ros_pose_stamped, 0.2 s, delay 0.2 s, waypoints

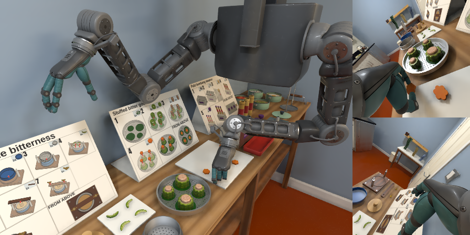R 621 -264 1224, 0 0 -100, 100 0 0, 96, tips 15 -12 123, 21 106 124, 4 106 125, -13 107 122. L 247 -1 861, 0 0 -100, -98 -22 0, 12, tips 17 -27 107, 17 -65 108, 6 -44 65, -10 -41 57. Camera 888 315 1427, -71 -58 -40, -63 77 0
right_pose: {position: {x: 0.6212, y: -0.2645, z: 1.2236}, orientation: {x: -0.707, y: -0.707, z: 0.000, w: 0.000}}
right_gripper: {position: 0.0960}
right_thumb: {thumb_x: 0.0149, thumb_y: -0.0121, thumb_z: 0.1231}
right_index: {index_x: 0.0211, index_y: 0.1057, index_z: 0.1242}
right_middle: {middle_x: 0.0039, middle_y: 0.1063, middle_z: 0.1253}
right_ring: {ring_x: -0.0126, ring_y: 0.1067, ring_z: 0.1216}
left_pose: {position: {x: 0.2472, y: -0.0011, z: 0.8607}, orientation: {x: -0.779, y: 0.626, z: 0.002, w: 0.000}}
left_gripper: {position: 0.0121}
left_thumb: {thumb_x: 0.0174, thumb_y: -0.0273, thumb_z: 0.1065}
left_index: {index_x: 0.0174, index_y: -0.0650, index_z: 0.1079}
left_middle: {middle_x: 0.0062, middle_y: -0.0438, middle_z: 0.0646}
left_ring: {ring_x: -0.0099, ring_y: -0.0413, ring_z: 0.0569}

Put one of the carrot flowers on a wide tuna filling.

right_pose: {position: {x: 0.6215, y: -0.2647, z: 1.2241}, orientation: {x: -0.707, y: -0.707, z: 0.000, w: 0.000}}
right_thumb: {thumb_x: 0.0149, thumb_y: -0.0120, thumb_z: 0.1231}
right_index: {index_x: 0.0211, index_y: 0.1056, index_z: 0.1243}
left_pose: {position: {x: 0.3159, y: -0.0119, z: 0.8927}, orientation: {x: -0.822, y: 0.569, z: 0.001, w: 0.002}}
left_gripper: {position: 0.0091}
left_thumb: {thumb_x: 0.0169, thumb_y: -0.0283, thumb_z: 0.1056}
left_index: {index_x: 0.0175, index_y: -0.0615, index_z: 0.1066}
left_middle: {middle_x: 0.0062, middle_y: -0.0447, middle_z: 0.0647}
left_ring: {ring_x: -0.0099, ring_y: -0.0419, ring_z: 0.0569}
